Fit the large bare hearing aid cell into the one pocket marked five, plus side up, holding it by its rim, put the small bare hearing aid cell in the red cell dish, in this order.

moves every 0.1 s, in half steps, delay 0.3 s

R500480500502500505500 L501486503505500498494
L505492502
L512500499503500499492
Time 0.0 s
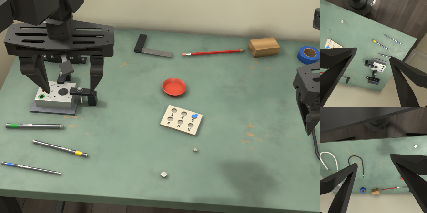C548 R568608337502600499400502491066 L469614359499600498400499492066

L525512494
L540524489501500498494
L559542487
L574556482503502497494
L585566481
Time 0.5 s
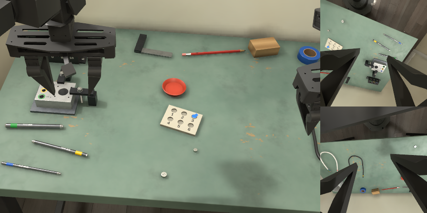C548 R568608337502600499400502491066 L470615359500600499400499491049

L595574479506502496494
L597578480
L599582480504502495494
L596584482504502495500
L594586481504500495495
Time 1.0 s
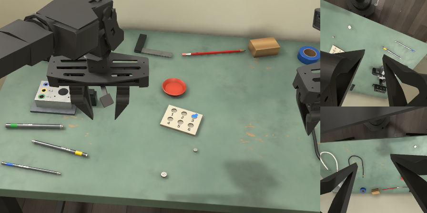C548 R568608337502600499400502491066 L484628356500600500400500492037

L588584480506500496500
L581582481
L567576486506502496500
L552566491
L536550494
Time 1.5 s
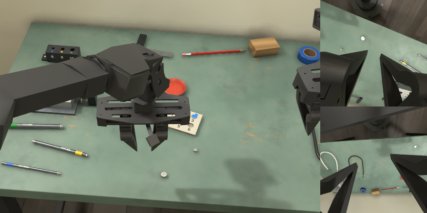C548 R568608337502600499400502491066 L502645352502600502400502491026

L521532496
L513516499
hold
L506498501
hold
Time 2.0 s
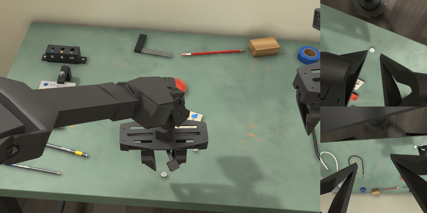C548 R568608337502600499400502491066 L510658350503600503400503492026

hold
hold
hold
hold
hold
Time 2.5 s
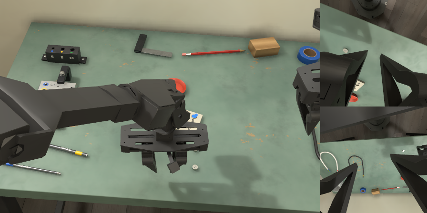C548 R568608337502600499400502491066 L510658350503600503400503492026

L513484506503500497500
L522476510
L538472517
L557472525
L577480534
L588488539504502495500
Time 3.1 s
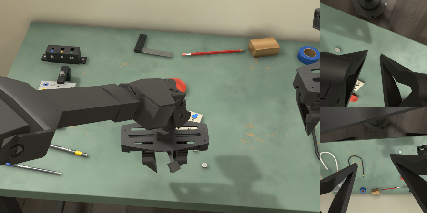C548 R568608337502600499400502491066 L510658351503600503400503492026

L585498536
L574504531
L554504522504500495500
L537500516
hold
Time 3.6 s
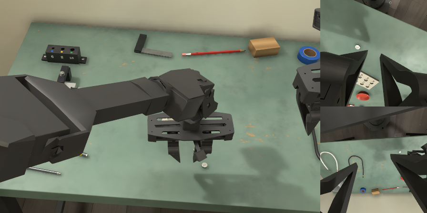C548 R568608337502600499400502491066 L522658356503600503400504492026

L517488510
hold
hold
hold
hold
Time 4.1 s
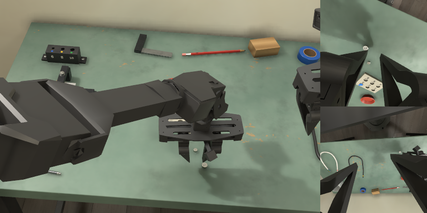C548 R568608337502600499400502491066 L526660358503600503400504492026

hold
L522488505502500496500
L528492506501502498500
L533498504499502497500
L536502503498502499500
L533504504498502499500
L531502505498502499500
L526498505
L522494505499500497500
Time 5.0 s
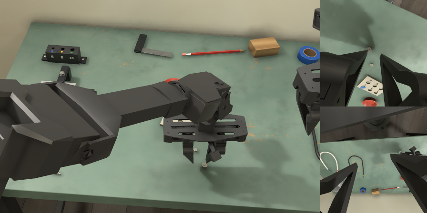C548 R568608337502600499400502491066 L529662358503600502400503493026

hold
hold
L515484505503502497500
hold
hold
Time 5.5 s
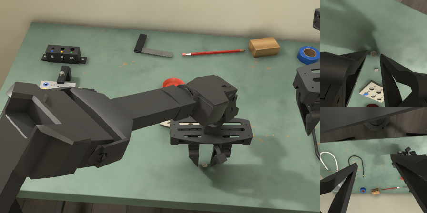C548 R568608337502600499400502491066 L531665358501600499400501493026

hold
hold
L514482504503500497483
hold
hold
hold
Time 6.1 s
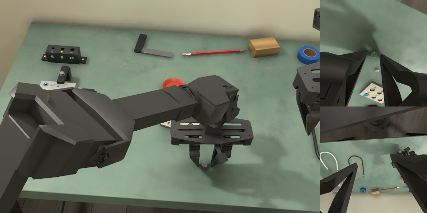C548 R568608337502600499400502491066 L531665358501600499400501493026

L511472509504502495500
L510452517508500493497
L505438528509500491504
L496426544
L484420570510500493500
L470424596
L459438615
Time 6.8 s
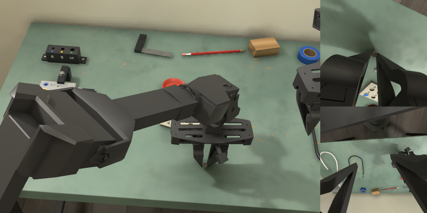C548 R568608337502600499400502491066 L531665358500600498400500494011

L452464623506498496500
L451488614
L459496598
L474498574505500498500
L489496550506500496500
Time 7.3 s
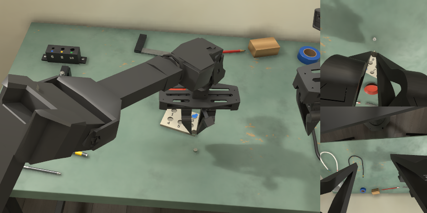C548 R568608337502600499400502491066 L525657375501600500400501494011

L501492531
hold
hold
L504480515506500496500
hold
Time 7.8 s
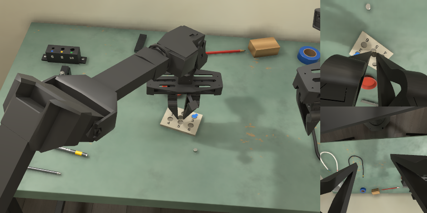C548 R568608337502600499400502491066 L520660385501600500400501493011

hold
L505484509503500497500
L506488507
L508492506501500498500
L507492508
L507490508501500498500
L509488510
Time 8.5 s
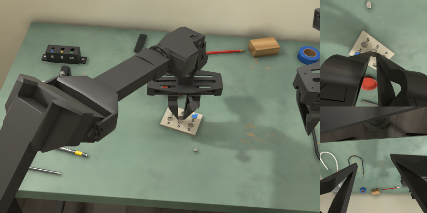C548 R568608337502600499400502491066 L520661385501600500400501493011

hold
hold
hold
hold
hold
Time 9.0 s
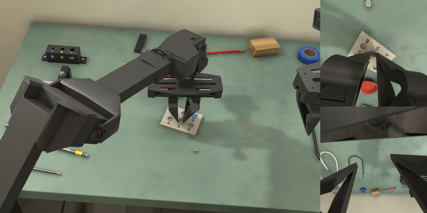C548 R568608337502600499400502491066 L520663385500600498400500493011

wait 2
L507480510
L505482509503500497500
hold
L507484510503500499500
L508484512
L508486512
hold
L507482510
hold
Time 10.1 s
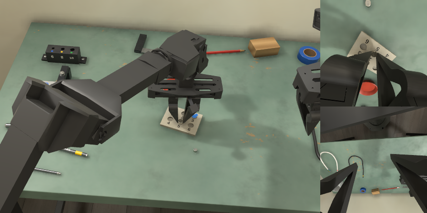C548 R568608337502600499400502491066 L520664385499600498400499493011

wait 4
L507480510505500498510
L507480510505500498506
hold
hold
hold
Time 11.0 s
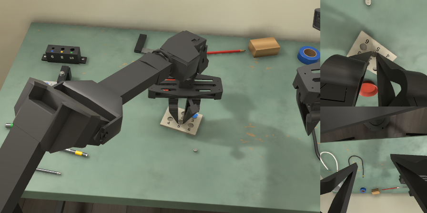C548 R568608337502600499400502491066 L520664386499600497400499493018

hold
L510466507507504494506
L511454505511510494500
L513442501514518493500
L515432496517526490500
L522422486523538488500
L527420475527546488500
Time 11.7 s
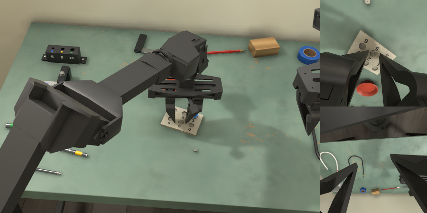C548 R568608337502600499400502491066 L520664386499600498400499494023

L532426462530552487500
L535434452531556485500
L537444446531560485500
L535452446531558485500
L532462448531556485500
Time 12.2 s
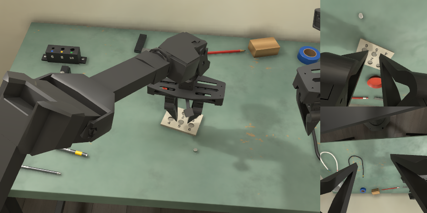C548 R568608337502600499400502491066 L521659382503600507402502518023

L530470452528552486500
L527478464525544487500
L523482473521536487500
L519480487517524490500
L515476496513516490500
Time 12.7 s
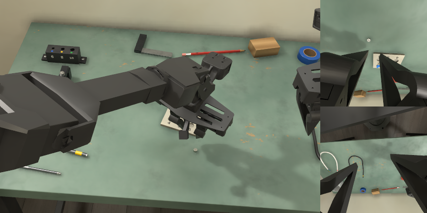C548 R568608337502600499400502491066 L526657371515597519416502555023

hold
hold
L512464503
hold
hold
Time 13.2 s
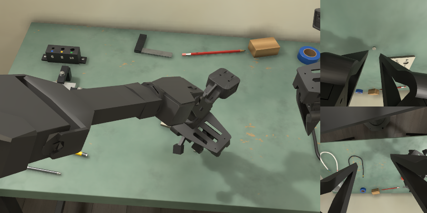C548 R568608337502600499400502491066 L527660367521595523427500568023

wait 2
L508482506
L506498505504500495500
L507508508
L507514508503500497500
L507516508503500497500
L507512510
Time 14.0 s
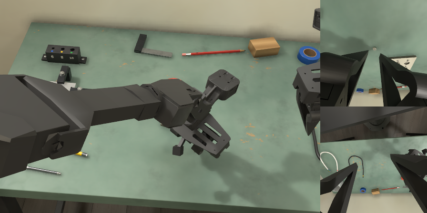C548 R568608337502600499400502491066 L528660367523594524427500568023

L507508508
L506504507503500497500
hold
hold
hold
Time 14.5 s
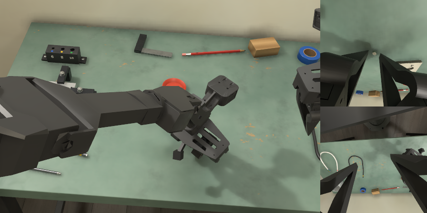C548 R568608337502600499400502491066 L528665367523594524427500568023

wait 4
L503490503503500497484
hold
L502490505
hold
L499478513503498497500
L504454521506496496497
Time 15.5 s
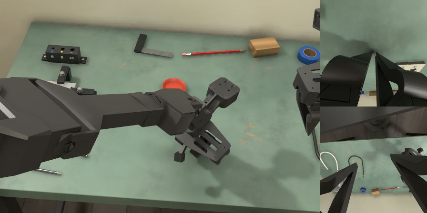C548 R568608337502600499400502491066 L529665367524594525427500569007

L503438532507494494504
L499432546505492494500
L494428567505490494500
L485428592505486494500
L478436613504484495500
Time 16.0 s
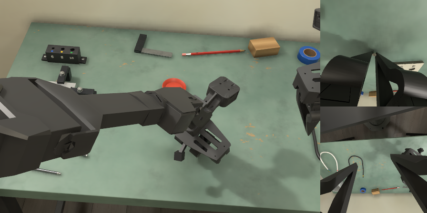C548 R568608337502600499400502491066 L529664368522594524427500568007

L472452626503482497500
L470464631502482496500
L470468636502482496500
L472474632502482496500
L471480625503482497500
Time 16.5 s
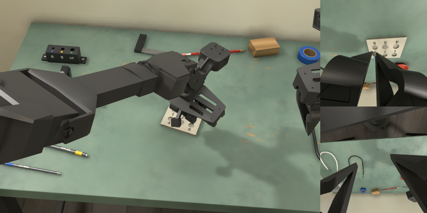C548 R568608337502600499400502491066 L525657384521594526421501561007

L475486609503484497500
L481492592506488496500
L486496570506490496500
L492494547
L496488529505494498500
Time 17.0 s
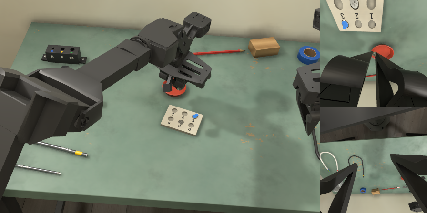C548 R568608337502600499400502491066 L519657406518595527415501552007

hold
hold
hold
L503474512
hold
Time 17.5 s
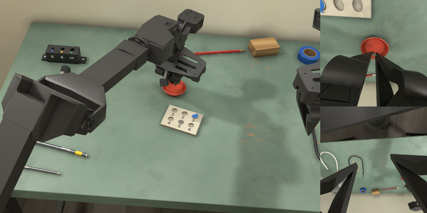C548 R568608337502600499400502491066 L518660412517595528413501549007

hold
L503484508
L504494506505500498500
L503502503
L503504503
L503502503
L505498504
hold
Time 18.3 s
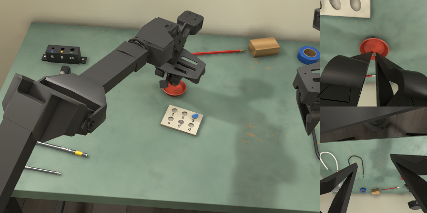C548 R568608337502600499400502491066 L517662412517594528413501549007

hold
hold
hold
L505486504503500497510
L505486504503500497508
hold
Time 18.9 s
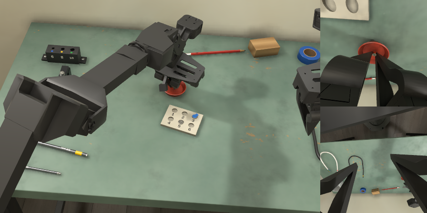C548 R568608337502600499400502491066 L517664412517594529413501549007

hold
L506466507
L508440512509500495500
L508416512
L506398511509500495500
L501378503506500496500
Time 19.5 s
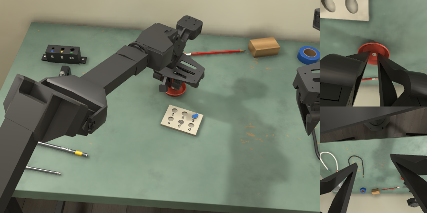C548 R568608337502600499400502491066 L517665412517595528413501549015

L495364491503500497500
L487362479501500498500
L482366468500500500500
L476380461500500500500
L477394463500500500500
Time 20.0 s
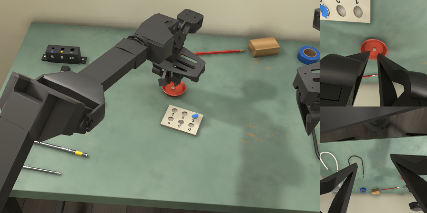C548 R568608337502600499400502491066 L516658410515596525413501549015

L482410472501500498517
L488424484
L493438492
L496446500506500496500
hold
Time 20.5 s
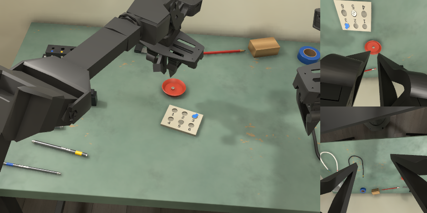C548 R568608337502600499400502491066 L512644403513597520413501549023

hold
hold
hold
hold
hold
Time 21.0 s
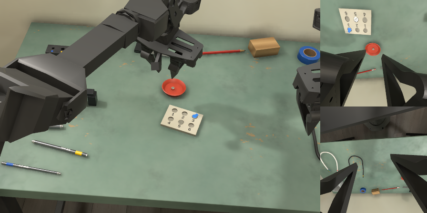C548 R568608337502600499400502491066 L511642401512598519413501549032

hold
hold
hold
hold
hold
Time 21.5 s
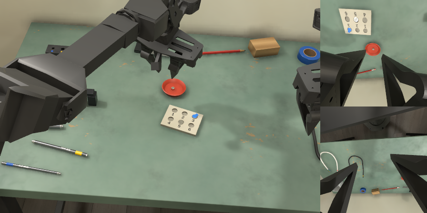C548 R568608337502600499400502491066 L511642401512598518413501549032

hold
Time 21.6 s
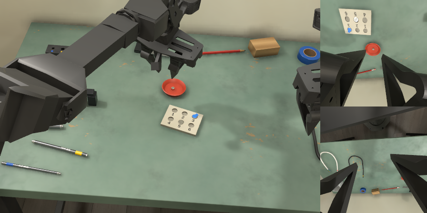C548 R568608337502600499400502491066 L511642401512598518413501549032

hold
hold
hold
hold
hold
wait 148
done
